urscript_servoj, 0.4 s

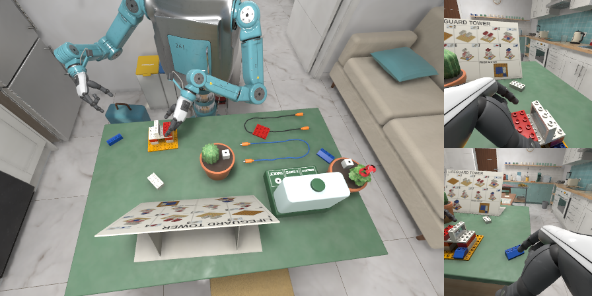R joints 13 43 11 114 76 -77 22, 453 -285 110, -6 61 -79, 99 11 1, 53, tips 15 1 125, 15 93 126, 6 44 74. L joints 39 20 -52 123 4 -82 100, 491 7 91, 28 -62 -73, -92 -40 -1, 53, tips 15 -1 124, 15 -93 126, 6 -44 74. Torso joints 317. Base. Camera 940 341 756, -51 -11 -85, -24 97 1
servoj([0.2333, 0.7486, 0.1995, 1.9963, 1.3327, -1.3522, 0.3792]) # right
rq_move(115) # right
set_thumb([0.015, 0.001, 0.125]) # right
set_index([0.015, 0.093, 0.126]) # right
set_middle([0.006, 0.044, 0.074]) # right
servoj([0.6760, 0.3577, -0.9052, 2.1390, 0.0691, -1.4233, 1.7407]) # left
rq_move(115) # left
set_thumb([0.015, -0.001, 0.124]) # left
set_index([0.015, -0.093, 0.126]) # left
set_middle([0.006, -0.044, 0.074]) # left
set_torso([0.317])
set_base([0.000, 0.000, 0.0000])

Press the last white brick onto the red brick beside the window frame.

rq_move(116) # right
set_thumb([0.016, 0.000, 0.125]) # right
servoj([0.7096, 0.3409, -0.8816, 2.1665, 0.1023, -1.4848, 1.7238]) # left
rq_move(116) # left
set_thumb([0.016, -0.001, 0.124]) # left
set_index([0.016, -0.093, 0.126]) # left
set_base([0.000, 0.000, -0.0001])
